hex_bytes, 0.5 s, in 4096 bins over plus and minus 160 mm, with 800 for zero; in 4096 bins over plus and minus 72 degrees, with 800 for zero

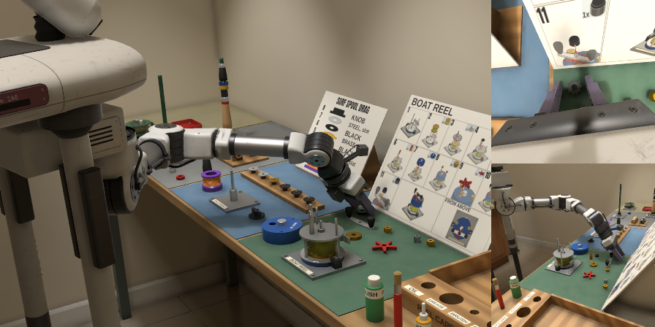R 234 725 1791, 48 81 34, 58 0 -82, 45. Camera 744, -2 31 95, 100 8 0

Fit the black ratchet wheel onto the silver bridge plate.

7FE80480B800800800FFF
